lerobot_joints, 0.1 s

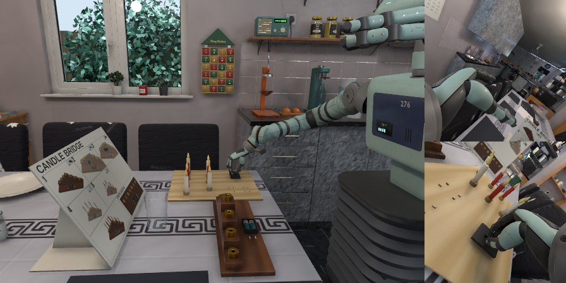R joints 10 66 -18 104 55 -52 47, 478 -409 33, 7 0 -100, 100 0 7, 7, tips 13 29 104, 19 48 106, 5 48 105. L joints 14 77 34 138 69 -85 156, 457 355 504, 85 -51 -15, -52 -85 -4, 81, tips 13 10 103, 18 -89 104, 3 -89 105. Torso joints 233. Base. Camera 637 672 464, -5 -96 -26, -100 5 2
{"right_j1.pos": 10.1, "right_j2.pos": 66.3, "right_j3.pos": -18.4, "right_j4.pos": 103.8, "right_j5.pos": 54.9, "right_j6.pos": -51.8, "right_j7.pos": 47.3, "right_grip.pos": 8, "right_thumb_x.pos": 12.9, "right_thumb_y.pos": 29.0, "right_thumb_z.pos": 103.9, "right_index_x.pos": 19.2, "right_index_y.pos": 48.3, "right_index_z.pos": 105.6, "right_middle_x.pos": 4.9, "right_middle_y.pos": 48.5, "right_middle_z.pos": 104.9, "left_j1.pos": 14.3, "left_j2.pos": 76.6, "left_j3.pos": 34.0, "left_j4.pos": 137.9, "left_j5.pos": 68.5, "left_j6.pos": -84.8, "left_j7.pos": 156.4, "left_grip.pos": 100, "left_thumb_x.pos": 12.7, "left_thumb_y.pos": 10.3, "left_thumb_z.pos": 103.3, "left_index_x.pos": 17.8, "left_index_y.pos": -89.0, "left_index_z.pos": 104.3, "left_middle_x.pos": 3.4, "left_middle_y.pos": -89.5, "left_middle_z.pos": 105.3, "t1.pos": 233.0, "forward.pos": 0.0, "left.pos": 0.0, "turn_left.pos": 0.0}

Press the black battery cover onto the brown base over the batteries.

{"right_j1.pos": 10.2, "right_j2.pos": 67.5, "right_j3.pos": -17.8, "right_j4.pos": 105.1, "right_j5.pos": 56.1, "right_j6.pos": -52.9, "right_j7.pos": 48.1, "right_grip.pos": 0, "right_thumb_x.pos": 15.0, "right_thumb_y.pos": 46.8, "right_thumb_z.pos": 97.2, "right_index_x.pos": 17.6, "right_index_y.pos": 38.0, "right_index_z.pos": 101.8, "right_middle_x.pos": 4.5, "right_middle_y.pos": 40.5, "right_middle_z.pos": 101.3, "left_j1.pos": 14.2, "left_j2.pos": 76.6, "left_j3.pos": 34.0, "left_j4.pos": 137.9, "left_j5.pos": 68.5, "left_j6.pos": -84.8, "left_j7.pos": 156.4, "left_grip.pos": 100, "left_thumb_x.pos": 12.7, "left_thumb_y.pos": 10.2, "left_thumb_z.pos": 103.3, "left_index_x.pos": 17.8, "left_index_y.pos": -89.0, "left_index_z.pos": 104.3, "left_middle_x.pos": 3.4, "left_middle_y.pos": -89.4, "left_middle_z.pos": 105.3, "t1.pos": 233.1, "forward.pos": 0.0, "left.pos": 0.0, "turn_left.pos": 0.0}
